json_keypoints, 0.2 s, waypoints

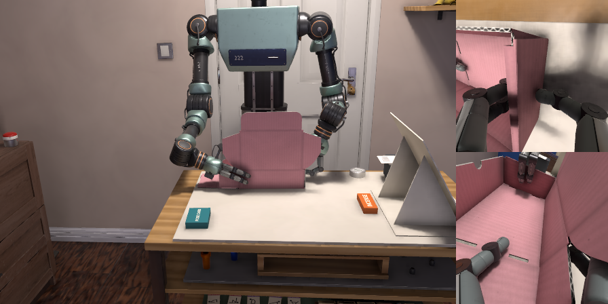R 479 -5 38, -11 90 -41, 89 28 36, 65, tips 0 -41 142, 12 41 143, -12 40 143. L 402 188 36, 14 -43 -89, -11 89 -45, 8, tips 0 13 128, 12 -10 134, -12 -15 128. Base. Camera 1827 218 592, -93 -19 -32, -19 98 -3
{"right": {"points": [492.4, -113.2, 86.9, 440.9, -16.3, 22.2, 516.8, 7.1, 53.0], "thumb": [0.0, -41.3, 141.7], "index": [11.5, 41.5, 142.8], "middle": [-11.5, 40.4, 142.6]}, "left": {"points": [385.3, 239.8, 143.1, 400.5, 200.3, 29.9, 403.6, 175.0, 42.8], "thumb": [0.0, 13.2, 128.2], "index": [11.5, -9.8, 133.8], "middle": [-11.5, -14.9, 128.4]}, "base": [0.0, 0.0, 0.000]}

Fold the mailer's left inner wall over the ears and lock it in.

{"right": {"points": [489.4, -114.0, 78.1, 437.0, -18.3, 10.3, 517.4, 7.0, 45.4], "thumb": [0.0, -49.0, 143.0], "index": [11.5, 36.7, 142.4], "middle": [-11.5, 39.9, 142.6]}, "left": {"points": [386.2, 246.4, 141.9, 402.3, 196.7, 33.4, 404.4, 179.6, 43.5], "thumb": [0.0, 2.8, 122.5], "index": [11.5, 13.9, 114.1], "middle": [-11.5, -11.2, 125.7]}, "base": [-0.1, 0.1, 0.000]}
